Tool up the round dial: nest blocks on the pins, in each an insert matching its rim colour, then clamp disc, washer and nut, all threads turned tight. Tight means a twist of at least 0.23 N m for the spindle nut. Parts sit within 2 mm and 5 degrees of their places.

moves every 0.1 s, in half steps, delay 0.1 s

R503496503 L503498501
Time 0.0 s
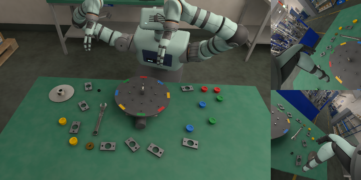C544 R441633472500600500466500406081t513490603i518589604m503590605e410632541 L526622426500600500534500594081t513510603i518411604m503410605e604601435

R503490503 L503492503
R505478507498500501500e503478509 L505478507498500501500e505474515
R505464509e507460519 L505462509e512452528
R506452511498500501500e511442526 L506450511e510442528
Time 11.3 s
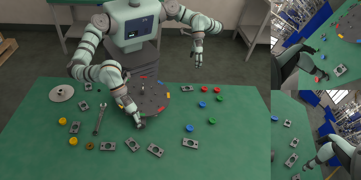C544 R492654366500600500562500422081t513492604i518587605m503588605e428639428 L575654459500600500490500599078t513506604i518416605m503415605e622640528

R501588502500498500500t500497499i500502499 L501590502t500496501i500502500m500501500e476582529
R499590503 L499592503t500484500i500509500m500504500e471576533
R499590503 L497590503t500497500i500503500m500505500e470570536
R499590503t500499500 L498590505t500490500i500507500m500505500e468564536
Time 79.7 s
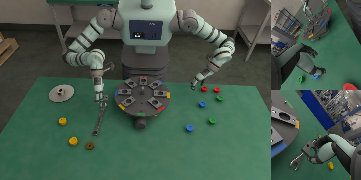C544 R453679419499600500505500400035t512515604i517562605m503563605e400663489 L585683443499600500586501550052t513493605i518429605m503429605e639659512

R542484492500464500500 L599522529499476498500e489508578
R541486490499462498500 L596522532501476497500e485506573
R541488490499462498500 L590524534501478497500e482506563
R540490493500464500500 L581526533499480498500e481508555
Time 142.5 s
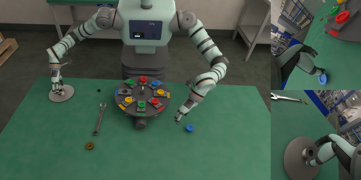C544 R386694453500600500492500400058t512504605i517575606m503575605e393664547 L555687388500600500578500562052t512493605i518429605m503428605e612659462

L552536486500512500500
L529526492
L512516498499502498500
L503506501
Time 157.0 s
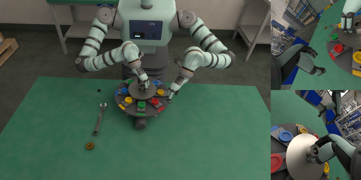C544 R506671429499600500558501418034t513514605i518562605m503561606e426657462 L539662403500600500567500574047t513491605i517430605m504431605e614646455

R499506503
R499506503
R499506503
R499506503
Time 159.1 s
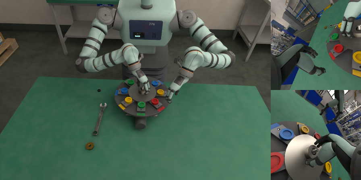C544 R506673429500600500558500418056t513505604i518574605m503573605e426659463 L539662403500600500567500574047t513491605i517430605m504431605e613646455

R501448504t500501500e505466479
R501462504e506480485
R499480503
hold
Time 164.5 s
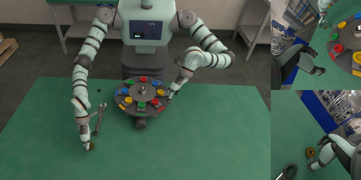C544 R442701365500600500509500400031t513509591i513569591m505536562e426655461 L539662403500600500567500574047t513491605i517430605m504431605e614646455

R501518504
R501512504
R499506504
hold
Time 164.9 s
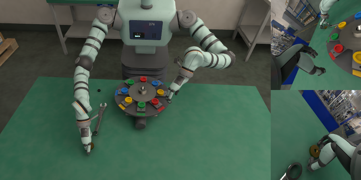C544 R442706365500600500509500400031t513509591i513569591m505536562e427656461 L539662403500600500567500574047t513491605i517430605m504431605e614646455

hold
hold
Rt500504499i500495500
hold
R501498502500500500500t501505499i501495500
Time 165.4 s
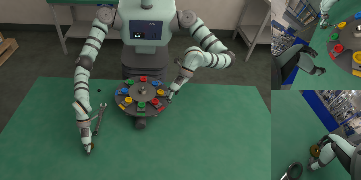C544 R442706365500600500509500400030t513510591i513569591m505536562e427656461 L539662403500600500567500574047t513491605i517430605m504431605e614646455

R501496502t501504500i501495500
hold
Rt500502500i500495500
Rt500502500i500495500
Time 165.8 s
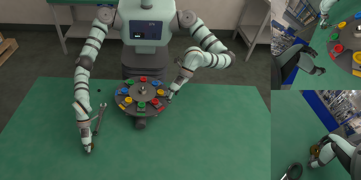C544 R442706365500600500509500400021t514515590i514562591m505536562e428656460 L539662403500600500567500574047t513491605i517430605m504431605e614646455

Rt500499500i500499500
Rt500502500i501497499m500500498
R499498504t500506499i501494498m500500497
hold
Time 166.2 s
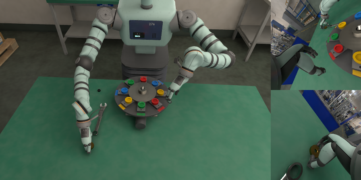C544 R442706365500600500509500400021t514515590i514561591m505536562e428656460 L539662403500600500567500574047t513491605i517430605m504431605e614646455

Rt501508498i501492498m500500497
Rt501508498
Rm500500497
Ri501491498
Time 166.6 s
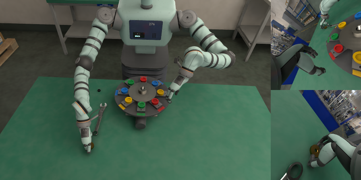C544 R442706365500600500509500400019t514517591i514560591m505536557e427656461 L539662403500600500567500574047t513491605i517430605m504431605e614646455

hold
Rm501500498
R499492503
R501482504
R507468508500498500500m500501498
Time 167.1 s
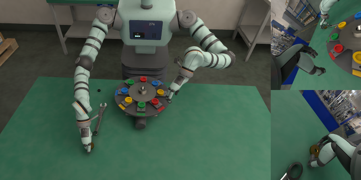C544 R442705365500600500509500400019t514517591i514560592m506536555e427656461 L539662403500600500567500574047t513491605i517430605m504431605e614646455

R515458520500494500500
R529452534500492500500
R542450549500490500500
R556450559500486500500
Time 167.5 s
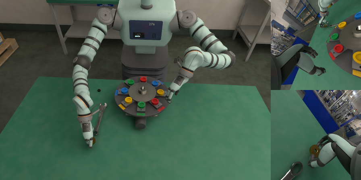C544 R447697370500600500514500401019t514517591i514560592m506537553e421658465 L539662403500600500567500574047t513491605i517430605m504431605e614646455

R563452567502484499500
R567452570502482499500
R567452572502482499500
R567454572502484499500
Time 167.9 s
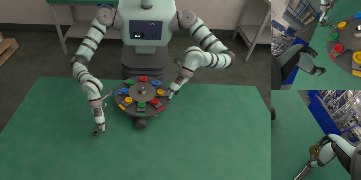C544 R461687384499600499526500403019t514517591i514560592m506537553e417660469 L539662403500600500567500574047t513491605i517430605m504431605e614646455

R567454572502484499500
R569454571501482497500
R569454571502482499500
R570456573502484499500
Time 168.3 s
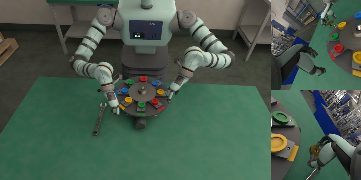C544 R474678397500600499536499407019t514517591i514560592m506537553e417660469 L539662403500600500567500574047t513491605i517430605m504431605e614646455

R570460573502484499500
R570462573502482499500
R570464575502482499500
R572470574500484500500
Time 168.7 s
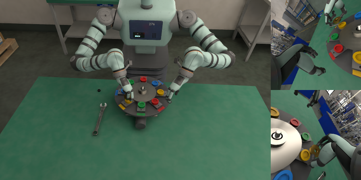C544 R489670413500600500547500412019t514517591i514560592m506537553e419657466 L539662403500600500567500574047t513491605i517430605m504431605e613646455

R570476573500484500500
R554490559502486499500
R534510537
R517514518
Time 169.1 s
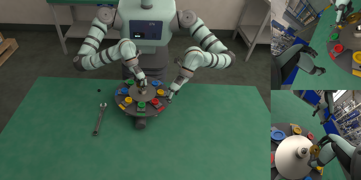C544 R503666428499600499557500418019t514517591i514560592m506537553e425655461 L539662403500600500567500574047t513491605i517430605m504431605e613646455

R505506509
hold
hold
hold
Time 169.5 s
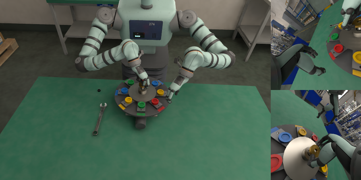C544 R505669430500600500558500418019t514517591i514560592m506537553e426656461 L539662403500600500567500574047t513491605i517430605m504431605e613646455

hold
hold
R498498501
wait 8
R499498503
R501502502
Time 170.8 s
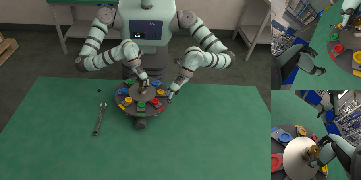C544 R505669430500600500558500418019t514517591i514560592m506537553e426656461 L539662403500600500567500574047t513491605i517430605m504431605e613646455

R501504502
R499504503501500497500e503516508
R499506503
R499506503
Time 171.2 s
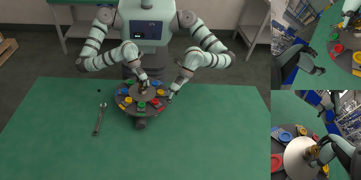C544 R505670430501600501558500418019t514517591i514560592m506537553e426658462 L539662403500600500567500574047t513491605i517430605m504431605e613646455

R499506503
R501506502
R501506502
R499506503
